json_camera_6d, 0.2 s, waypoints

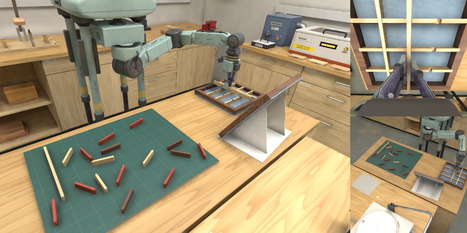R 290 -173 1178, -4 83 55, -77 32 -55, 7. Base. Camera 548, 4 -84 -55
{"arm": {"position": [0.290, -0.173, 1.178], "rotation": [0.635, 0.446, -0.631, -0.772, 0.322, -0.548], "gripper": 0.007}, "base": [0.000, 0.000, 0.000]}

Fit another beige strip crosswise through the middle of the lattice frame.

{"arm": {"position": [0.289, -0.170, 1.179], "rotation": [0.634, 0.446, -0.631, -0.772, 0.321, -0.548], "gripper": 0.000}, "base": [0.000, 0.000, 0.000]}
